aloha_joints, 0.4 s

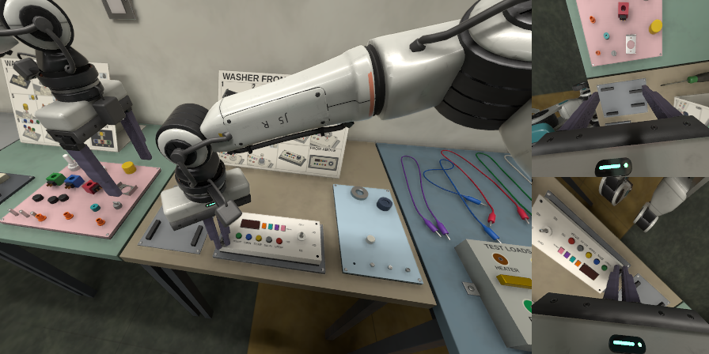R joints 110 -8 -109 88 -69 70 60, 364 106 49, 1 0 -100, -48 88 0, 7. L joints 126 53 -120 98 -69 87 -57, 462 305 148, 0 0 -100, 99 -10 0, 101. Torso joints 278. Base. Camera 152 4 450, 71 3 -70, 4 -100 0
[2.206, 0.929, -2.098, 1.716, -1.212, 1.525, -0.995, 0.79, 1.921, -0.136, -1.897, 1.540, -1.196, 1.225, 1.054, 0.05, 0.278, 0.000, 0.000, 0.000]

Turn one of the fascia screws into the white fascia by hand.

[2.205, 0.929, -2.099, 1.717, -1.213, 1.523, -0.994, 0.79, 2.000, -0.170, -1.980, 1.534, -1.084, 1.150, 1.871, 0.00, 0.279, 0.000, 0.000, 0.000]
